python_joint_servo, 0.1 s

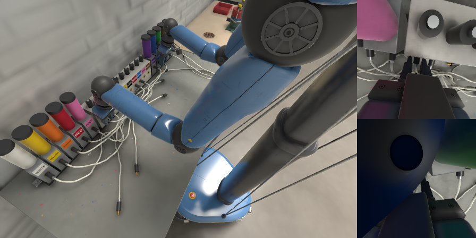R joints 9 15 86 3 -88 -11, 576 -285 910, 23 1 -97, 3 -100 0, 24. L joints -1 9 94 -1 -87 3, 556 209 911, 29 1 -96, 3 -100 0, 24. Torso joints 775. Base. Camera 99 460 1507, 25 -55 -80, -88 -48 5
right.servo_j([0.159, 0.268, 1.506, 0.045, -1.543, -0.189])
right.gripper.move(0.024)
left.servo_j([-0.022, 0.164, 1.638, -0.017, -1.514, 0.052])
left.gripper.move(0.024)
torso.move(0.775)
base.move(0.000, 0.000, 0.000)

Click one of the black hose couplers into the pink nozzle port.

right.servo_j([0.158, 0.257, 1.572, 0.047, -1.596, -0.194])
left.servo_j([-0.023, 0.149, 1.716, -0.022, -1.573, 0.069])
base.move(0.001, 0.000, 0.000)
